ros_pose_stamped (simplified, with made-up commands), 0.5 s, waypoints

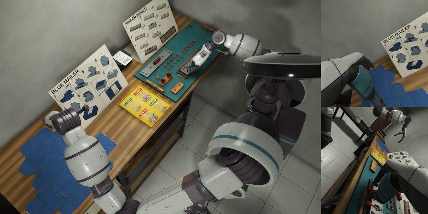R 446 -436 71, 30 3 -95, 23 97 10, 8, tips 21 38 153, 23 79 154, 9 56 81. L 728 371 265, 0 0 -100, -100 0 0, 119, tips 21 13 152, 30 -130 154, 6 -130 154. Base. Camera 91 633 1342, 26 -47 -84, -86 -52 3
right_pose: {position: {x: 0.4462, y: -0.4362, z: 0.0712}, orientation: {x: 0.121, y: 0.981, z: 0.031, w: 0.148}}
right_gripper: {position: 0.0082}
right_thumb: {thumb_x: 0.0211, thumb_y: 0.0384, thumb_z: 0.1531}
right_index: {index_x: 0.0235, index_y: 0.0786, index_z: 0.1542}
right_middle: {middle_x: 0.0090, middle_y: 0.0555, middle_z: 0.0806}
left_pose: {position: {x: 0.7282, y: 0.3710, z: 0.2645}, orientation: {x: 0.707, y: -0.707, z: 0.000, w: 0.000}}
left_gripper: {position: 0.1190}
left_thumb: {thumb_x: 0.0214, thumb_y: 0.0135, thumb_z: 0.1519}
left_index: {index_x: 0.0300, index_y: -0.1296, index_z: 0.1536}
left_middle: {middle_x: 0.0058, middle_y: -0.1301, middle_z: 0.1545}
base: {forward: 0.0000, left: 0.0000, turn_left: 0.000}

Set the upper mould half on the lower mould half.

right_pose: {position: {x: 0.4462, y: -0.4361, z: 0.0873}, orientation: {x: 0.121, y: 0.981, z: 0.028, w: 0.150}}
right_gripper: {position: 0.0088}
right_thumb: {thumb_x: 0.0213, thumb_y: 0.0376, thumb_z: 0.1531}
right_index: {index_x: 0.0232, index_y: 0.0795, index_z: 0.1544}
right_middle: {middle_x: 0.0081, middle_y: 0.0544, middle_z: 0.0922}
left_pose: {position: {x: 0.7277, y: 0.3700, z: 0.2648}, orientation: {x: 0.707, y: -0.707, z: 0.000, w: 0.000}}
base: {forward: 0.0001, left: 0.0003, turn_left: 0.000}
